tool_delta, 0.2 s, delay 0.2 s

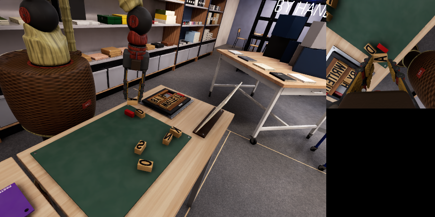R -88 328 604, -6 100 2, -99 -6 -13, 41. Base. Camera 411, 6 53 84, 99 -12 0

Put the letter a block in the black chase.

R421405501498497546496 B500500500
